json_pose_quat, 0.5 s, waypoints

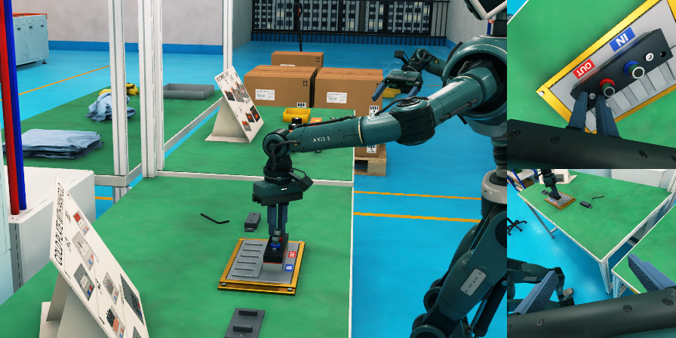R 365 -287 270, 29 77 -57, 94 -35 0, 110. L 446 536 71, 0 0 -100, 58 81 0, 14. Base. Camera -86 1964 626, 37 -89 -26, -92 -39 2
{"right": {"position": [0.365, -0.287, 0.270], "rotation": [0.264, -0.729, -0.504, -0.381], "gripper": 0.110}, "left": {"position": [0.446, 0.536, 0.071], "rotation": [0.000, -0.306, -0.952, 0.002], "gripper": 0.014}, "base": [0.000, 0.000, 0.000]}

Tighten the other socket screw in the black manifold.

{"left": {"position": [0.447, 0.538, 0.071], "rotation": [0.004, -0.144, -0.990, 0.004]}}
